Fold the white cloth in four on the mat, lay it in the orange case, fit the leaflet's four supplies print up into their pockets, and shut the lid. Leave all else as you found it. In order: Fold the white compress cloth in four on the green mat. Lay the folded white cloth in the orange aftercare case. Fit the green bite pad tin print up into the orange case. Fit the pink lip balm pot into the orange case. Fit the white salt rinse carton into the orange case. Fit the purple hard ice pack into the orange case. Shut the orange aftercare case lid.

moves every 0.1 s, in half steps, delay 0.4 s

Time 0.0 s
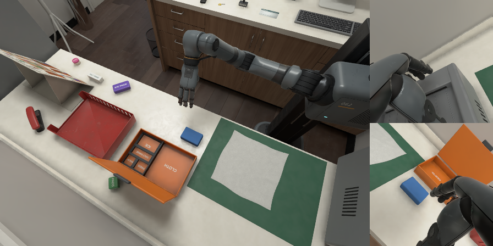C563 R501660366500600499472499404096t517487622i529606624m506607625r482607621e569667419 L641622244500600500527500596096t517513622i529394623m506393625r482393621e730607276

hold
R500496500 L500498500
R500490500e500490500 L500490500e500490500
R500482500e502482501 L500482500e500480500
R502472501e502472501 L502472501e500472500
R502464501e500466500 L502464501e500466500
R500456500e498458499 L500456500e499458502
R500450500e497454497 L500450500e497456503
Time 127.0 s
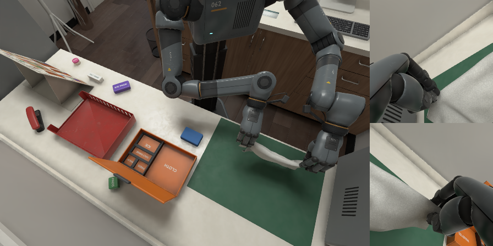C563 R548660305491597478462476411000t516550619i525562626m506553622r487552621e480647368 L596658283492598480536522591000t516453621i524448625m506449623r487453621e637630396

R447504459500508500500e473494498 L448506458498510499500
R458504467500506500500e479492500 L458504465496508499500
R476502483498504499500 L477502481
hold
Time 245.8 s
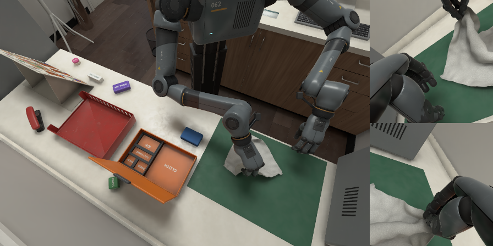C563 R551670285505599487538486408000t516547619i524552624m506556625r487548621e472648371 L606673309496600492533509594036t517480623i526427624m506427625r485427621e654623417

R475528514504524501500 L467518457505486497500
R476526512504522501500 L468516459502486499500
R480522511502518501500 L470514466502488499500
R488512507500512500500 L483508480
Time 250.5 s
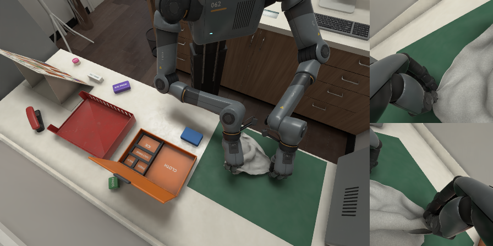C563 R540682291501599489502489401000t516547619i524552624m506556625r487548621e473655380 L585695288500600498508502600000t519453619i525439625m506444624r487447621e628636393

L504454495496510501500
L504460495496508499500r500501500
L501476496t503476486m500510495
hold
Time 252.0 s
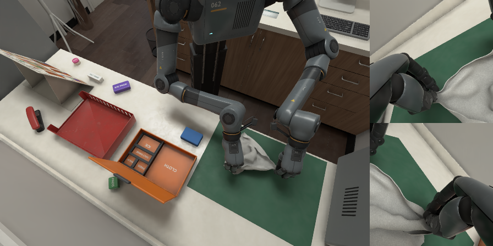C563 R539682291500599489502489401000t516547619i524552624m506556625r487548621e473655380 L586682287499600494518506598000t517452620i525442625m506446624r487450621e633632393

R482438503489512501500 L487436481489514503500e511474491
R482438503491514502500 L487434480488512505500e510472488
R484436504491514502500 L487436481488512505500m500508496r500497500
R485436502491514502500e503490482 L485436481489512503500
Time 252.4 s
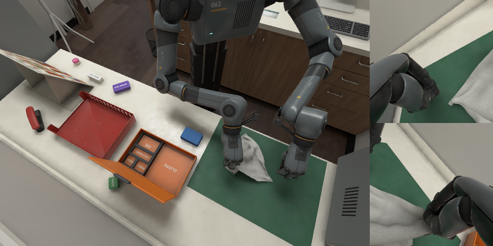C563 R537671292499599483495483402000t516547619i524552624m506556625r487548621e472655380 L584672284496599488526512596000t516447618i524446624m506450623r487451621e634629392

R485436500491514503500 L485436479491512503500
R484438497491514503500 L486436477490512505500t504484491i499517493m500506497
R486436498491514502500 L486434475488512505500t502491495i499512496m500504499
R486436498491514502500 L488436478488512505500t501499498i499508498m500501500
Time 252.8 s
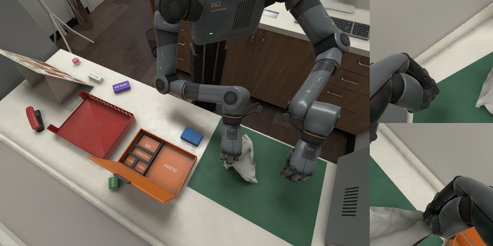C563 R533657292497597476486476404000t516547619i524552624m506556625r487548621e473654379 L581658279492598480534521591000t517448619i524445624m506449623r487450621e636624390

R487434496491514503500 L488436478490510505500t500506501i500504499m500499501
R487438496493512504500 L486436477490510505500t499510502i500501500m500497501
R488444499493512502500e508478473 L485442479491510503500t499509502i500500501m500497502
R490458499493510502500e504482478 L490458485493508504500t498509502m500496502
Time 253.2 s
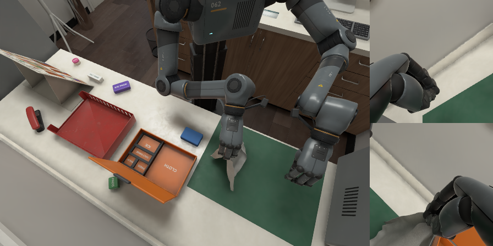C563 R530643292492595470476469408000t516547619i524552624m506556625r487548621e475651374 L578643273487596473542530586000t517448619i524444625m506449624r487448621e636618386

R494478498 L494476492
Li500501499
Lt501492497i499507497m500503499
Lt503477490i499514493m500507496
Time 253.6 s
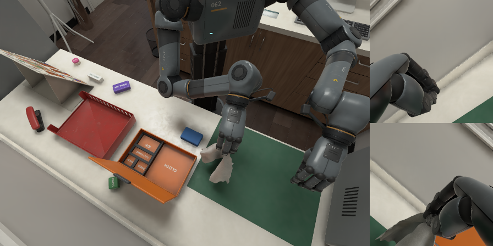C563 R527630291487593464468462413000t516547619i524552624m506556625r487548621e478646368 L575630268481593468547538580000t517455619i524444626m506448625r487448621e634612382

Lt500506502i500501500m500501500
Lt500508503
Lt501508503i500499501
hold
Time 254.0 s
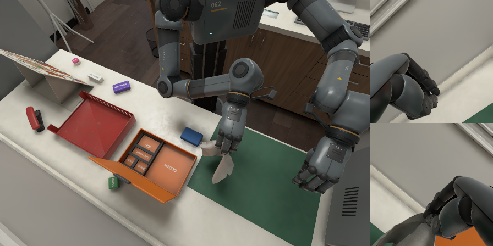C563 R527629291487592464468462413000t516547619i524552624m506556625r487548621e478646367 L575629268480592467547538580000t516457620i524447625m506448625r487448621e633612381

hold
Lt500500501i500501500
Lm500501500
Lt500499501
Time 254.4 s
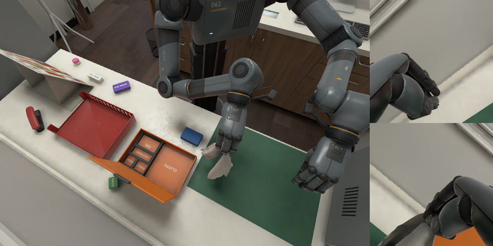C563 R527629291487592464468462413000t516547619i524552624m506556625r487548621e478646367 L575629268481592467547538580000t516462622i524447625m506448625r487448621e634612381

Lt501497500
Lt501496500i500501499m500500499
Lt501496500
Lt501493498i500506498m500503499
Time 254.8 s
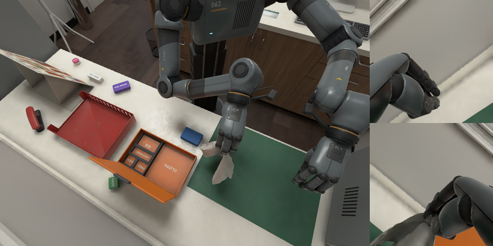C563 R527629291487592464468462413000t516547619i524552624m506556625r487548621e478646367 L575629268480592467547538580000t516463623i524448625m506448625r487448621e634612381

Lt503480492i499513495m500507497
Lt502486494i499510496m500505498
Lt501495498i500505498m500501499
Lt501501500i500501500m500500499
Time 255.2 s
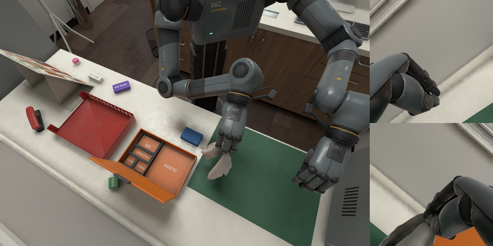C563 R527629291487592464468462413000t516547619i524552624m506556625r487548621e478646367 L575629268480592467547538580000t516460623i524448625m506448624r487448621e634612381

Lm500500499
Li500502499m500501500
hold
hold
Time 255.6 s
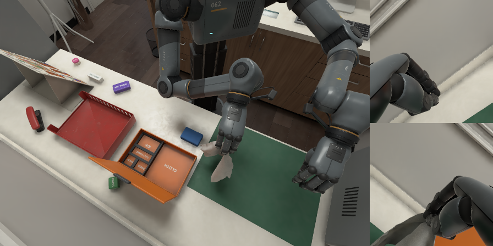C563 R527629291487592464468462413000t516547619i524552624m506556625r487548621e478646367 L575629268480592467547538580000t516458623i524449625m506450624r487448621e634612381

hold
hold
hold
hold
